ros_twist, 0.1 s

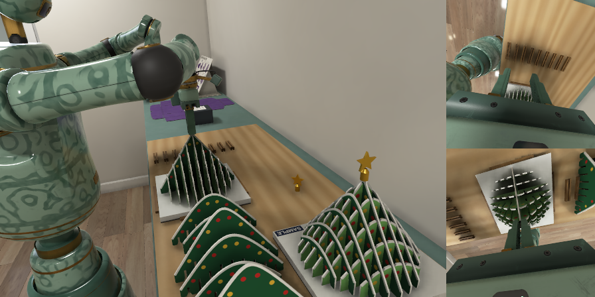R 441 -49 210, 0 -1 -100, 0 -100 1, 5. L 380 280 277, 0 0 -100, 100 0 0, 40. Base. Camera 347 -852 472, 20 90 -38, 97 -25 -8

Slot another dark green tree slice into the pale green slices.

right_twist: {linear: {x: 0.002, y: 0.001, z: 0.068}, angular: {x: 0.00, y: 0.00, z: 0.00}}
right_gripper: {position: 0.017}
left_twist: {linear: {x: 0.000, y: 0.000, z: 0.000}, angular: {x: 0.00, y: 0.00, z: 0.00}}
left_gripper: {position: 0.040}
cmd_vel: {linear: {x: 0.000, y: 0.000}, angular: {z: 0.00}}
